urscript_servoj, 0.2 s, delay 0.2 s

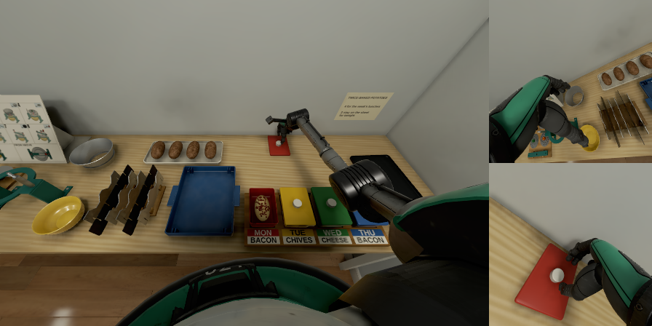R joints 42 20 -19 49 16 -51 17, 650 -329 52, 0 -1 -100, 98 -22 0, 45, tips 15 17 124, 24 77 125, 6 77 125, -10 41 66, -22 39 60. L joints 64 73 -23 103 76 -98 20, 445 400 484, -1 0 -100, -100 0 1, 96, tips 15 12 123, 21 -106 124, 4 -106 125, -13 -107 122, -28 -104 102. Torso joints 404. Base. Head -12 50. Camera 79 -16 608, 62 -13 -77, -21 -98 0
servoj([0.7332, 0.3427, -0.3352, 0.8616, 0.2795, -0.8963, 0.3040]) # right
rq_move(136) # right
set_thumb([0.015, 0.017, 0.124]) # right
set_index([0.024, 0.077, 0.125]) # right
set_middle([0.006, 0.077, 0.125]) # right
set_ring([-0.010, 0.041, 0.066]) # right
set_little([-0.022, 0.039, 0.060]) # right
servoj([1.1133, 1.2695, -0.3961, 1.8013, 1.3297, -1.7181, 0.3415]) # left
rq_move(0) # left
set_thumb([0.015, 0.012, 0.123]) # left
set_index([0.021, -0.106, 0.124]) # left
set_middle([0.004, -0.106, 0.125]) # left
set_ring([-0.013, -0.107, 0.122]) # left
set_little([-0.028, -0.104, 0.102]) # left
set_torso([0.404])
set_base([0.000, 0.000, 0.0000])
set_head([-0.2088, 0.8735])

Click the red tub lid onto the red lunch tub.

servoj([0.7211, 0.3247, -0.3374, 0.8135, 0.2810, -0.8368, 0.2965]) # right
rq_move(135) # right
set_middle([0.006, 0.076, 0.125]) # right
set_little([-0.021, 0.039, 0.060]) # right
